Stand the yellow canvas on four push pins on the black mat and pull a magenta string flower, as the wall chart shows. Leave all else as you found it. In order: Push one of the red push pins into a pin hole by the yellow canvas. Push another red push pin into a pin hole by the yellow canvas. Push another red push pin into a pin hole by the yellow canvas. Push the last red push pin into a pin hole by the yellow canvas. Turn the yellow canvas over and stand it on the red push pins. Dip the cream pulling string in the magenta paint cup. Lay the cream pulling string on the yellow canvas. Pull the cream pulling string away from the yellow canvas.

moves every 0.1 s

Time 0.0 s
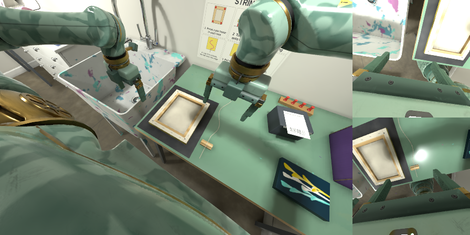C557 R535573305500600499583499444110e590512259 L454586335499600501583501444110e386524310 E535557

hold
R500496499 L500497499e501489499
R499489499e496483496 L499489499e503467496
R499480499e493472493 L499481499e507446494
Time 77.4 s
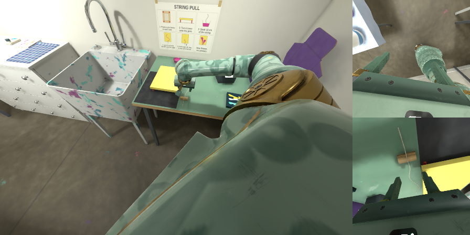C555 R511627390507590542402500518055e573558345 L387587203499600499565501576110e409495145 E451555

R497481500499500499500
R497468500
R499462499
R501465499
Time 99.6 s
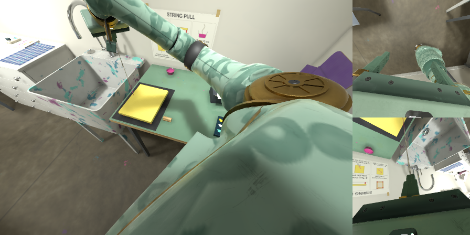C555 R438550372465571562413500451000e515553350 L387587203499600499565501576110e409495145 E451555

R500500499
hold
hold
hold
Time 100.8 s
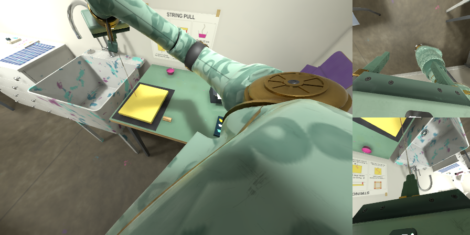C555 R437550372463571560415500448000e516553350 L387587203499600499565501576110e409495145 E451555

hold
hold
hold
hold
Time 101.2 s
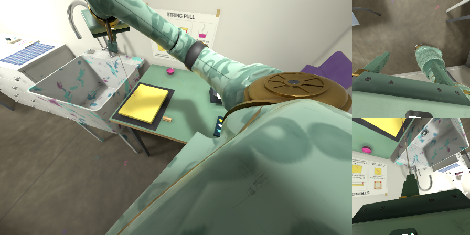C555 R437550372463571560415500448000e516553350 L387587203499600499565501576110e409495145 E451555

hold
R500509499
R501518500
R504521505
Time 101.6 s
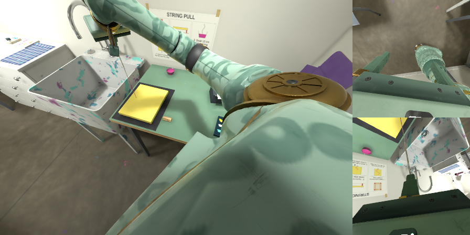C555 R437554372463571560415500448000e517555350 L387587203499600499565501576110e409495145 E451555

R507519511
R510517513
R513516512
R515515510
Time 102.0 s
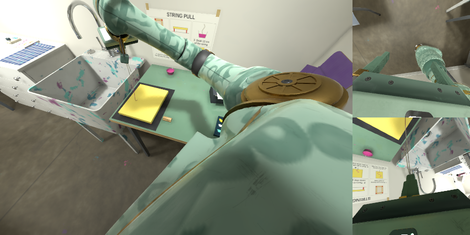C555 R441562377463571560415500448000e523560351 L387587203499600499565501576110e409495145 E451555

R517516508
R517516503
R517516499
R517516495
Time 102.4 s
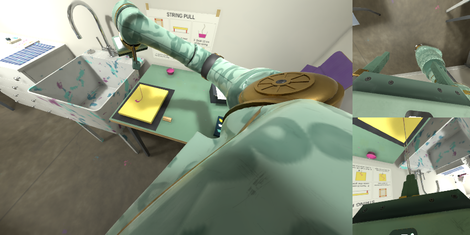C555 R448569379463571560415500448000e533563351 L387587203499600499565501576110e409495145 E451555

R516516492
R514516490
R511517487
R508517484
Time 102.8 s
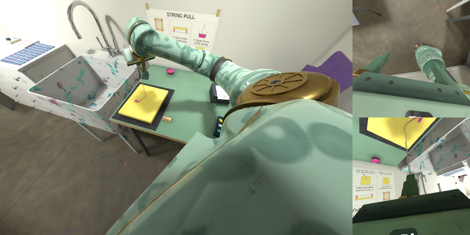C555 R454576375463571560415500448000e540566350 L387587203499600499565501576110e409495145 E451555

R506517483
R502516483
R498516483e497513494
R494517483
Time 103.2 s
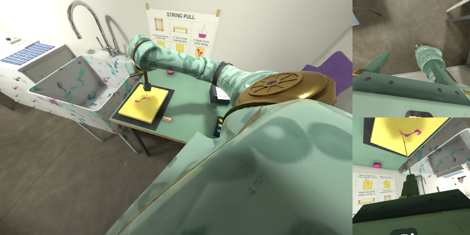C555 R455583367463571560415500448000e542570348 L387587203499600499565501576110e409495145 E451555

R491517485
R489516487
R487516488
R486517489
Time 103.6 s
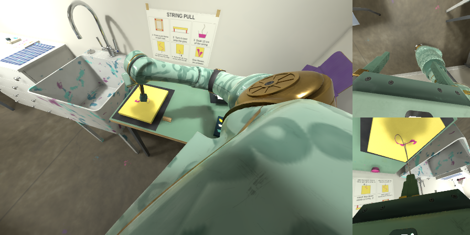C555 R451591361463571560415500448000e537575346 L387587203499600499565501576110e409495145 E451555

R486517490
R487517489
R488517488
R489517487
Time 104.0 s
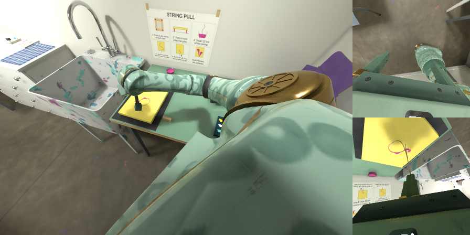C555 R445598357463571560415500448000e532580342 L387587203499600499565501576110e409495145 E451555

R491517486
R493517485
R495518484
R495518484
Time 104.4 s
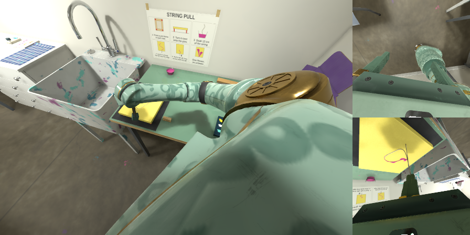C555 R442605351463571560415500448000e529584339 L387587203499600499565501576110e409495145 E451555

R495518484
R495517484
R495518484
R495518485
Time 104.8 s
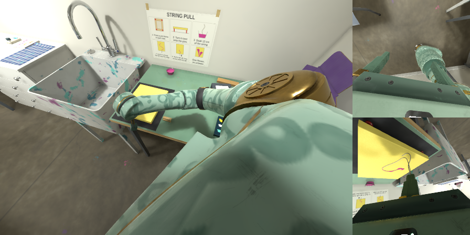C555 R439614343463571560415500448000e527588335 L387587203499600499565501576110e409495145 E451555

R495518485
R495517484
R495518484
R495517485
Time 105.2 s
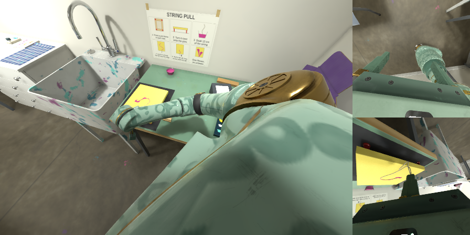C555 R438621338463571560415500448000e524592331 L387587203499600499565501576110e409495145 E451555

R496515487
R498508492
R500503497
hold
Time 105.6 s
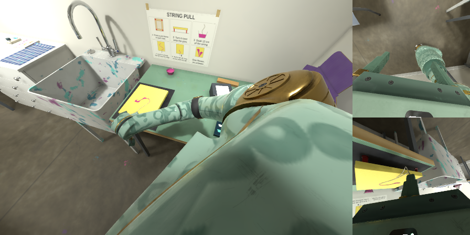C555 R436626333463571560415500448000e523594328 L387587203499600499565501576110e409495145 E451555

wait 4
R501499501
hold
hold
hold
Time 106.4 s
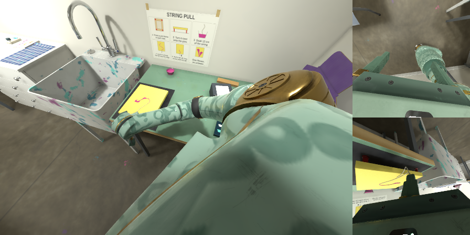C555 R436626333463571560415500448000e523594329 L387587203499600499565501576110e409495145 E451555

R497500491501498500500
R494500483501496500500
R493500479500495500500
R493501478500495500500
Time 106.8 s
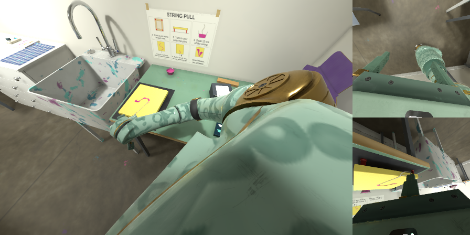C555 R434626328460571559417500444000e521595327 L387587203499600499565501576110e409495145 E451555

R493501478500495500500
R492500478500495500500
R492500479500495500500
R492500479500494500500
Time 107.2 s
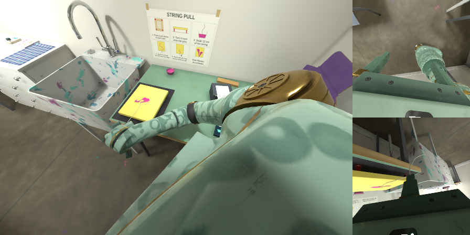C555 R431626318456570556422500438000e518596323 L387587203499600499565501576110e409495145 E451555

R493501479500494500500
R493500478500495500500
R493500478500495500500
R492500478500495500500
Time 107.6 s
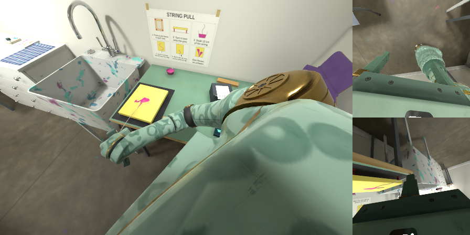C555 R428627309452570552427500432000e515598320 L387587203499600499565501576110e409495145 E451555

R492500479500495500500
R493500479499495500500
R493500479499495500500
R493500478500495500500
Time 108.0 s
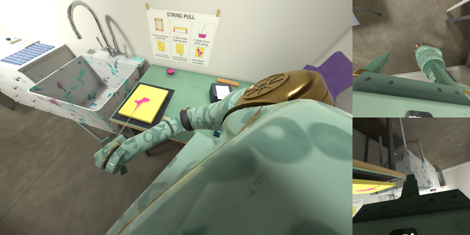C555 R425627300448571548432500427000e511598316 L387587203499600499565501576110e409495145 E451555

R493501478500495500500
R493501478500495500500
R492500479500495501500
R492500478500495501500
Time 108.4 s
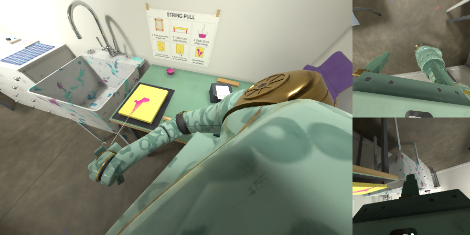C555 R422627290445570544438500422000e507599312 L387587203499600499565501576110e409495145 E451555

R493500478500495500500
R493500478500495500500
R493500479500495500500
R494500482500495500500
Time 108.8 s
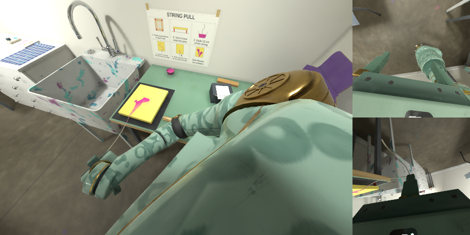C555 R419627281441570541443500418000e503599308 L387587203499600499565501576110e409495145 E451555

R497500489
hold
hold
hold
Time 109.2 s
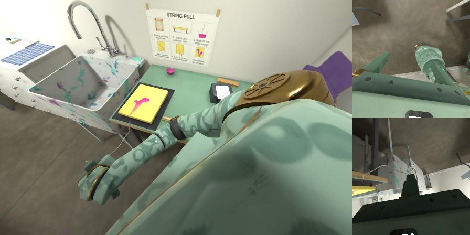C555 R418627278440570539446500416000e502599307 L387587203499600499565501576110e409495145 E451555

hold
hold
hold
hold
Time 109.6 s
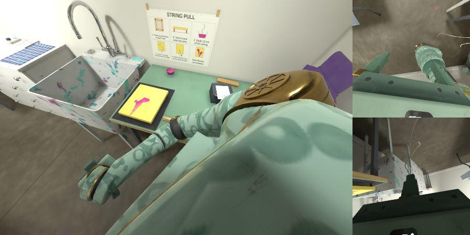C555 R418627278440570539446500416000e502599307 L387587203499600499565501576110e409495145 E451555

hold
hold
hold
R500497502503502503500
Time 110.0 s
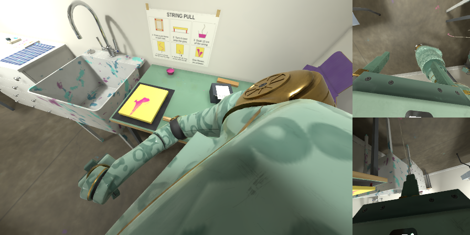C555 R418627278440570539446500416000e502599307 L387587203499600499565501576110e409495145 E451555

R501494505506503506500
R502490508508503508500
R503485511509503508500
R504480516509504509500e503498508
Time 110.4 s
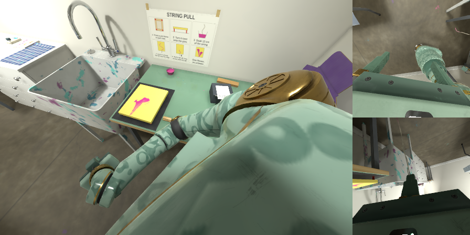C555 R418624281436561547442502418000e503599307 L387587203499600499565501576110e409495145 E451555

R506475519509504509500
R507469522509503509500
R508464525509503509500
R510459529508503510500
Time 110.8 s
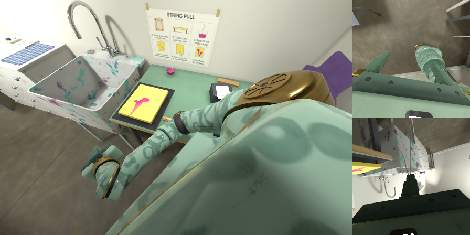C555 R421612290431545557438505422000e506598313 L387587203499600499565501576110e409495145 E451555

R511456531508503509500
R511454532507504508500
R512453532506504508500e506487522
R512454531504503506500
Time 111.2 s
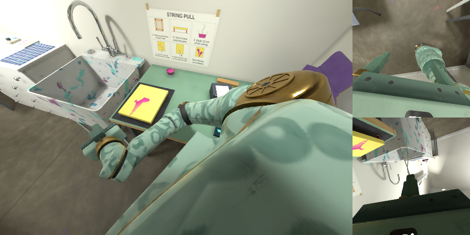C555 R426591305429528565433504426000e510593323 L387587203499600499565501576110e409495145 E451555

R512454532503503504500
R511455534502503503500
R511457534500503503500
R510459536499504502500
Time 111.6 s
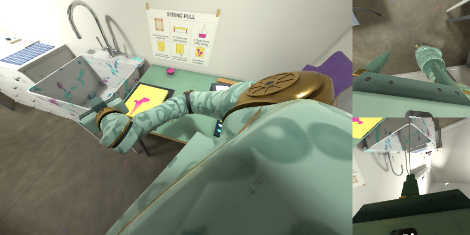C555 R429574317430524568431502428000e513587331 L387587203499600499565501576110e409495145 E451555

R508463538499504501500
R505466541500503502500e510475524
R504470543500503502500e514472526
R503474546499503502500
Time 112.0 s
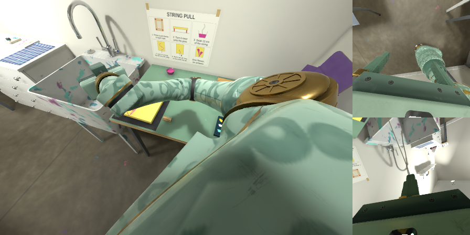C555 R432557337434523571427500432000e517577341 L387587203499600499565501576110e409495145 E451555

R502479549499503501500
R501484551498503501500
R502488552497502500500
R504492552497502499500
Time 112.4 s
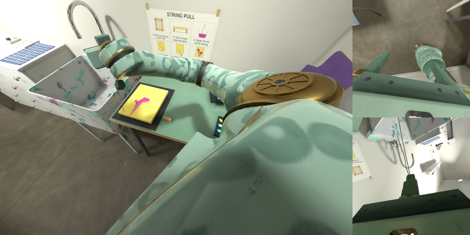C555 R432550359436525573424497435000e526567349 L387587203499600499565501576110e409495145 E451555

R506496553496503499500
R510498553495503498500
R513500552495503497500
R518501551495503497500
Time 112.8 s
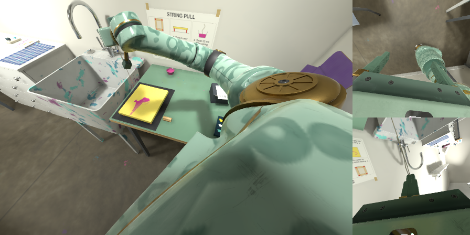C555 R435549382441531574421495439000e534559352 L387587203499600499565501576110e409495144 E451555

R522503550494503497500
R526502548494503497500
R529502547495503496500
R531502546495503496500
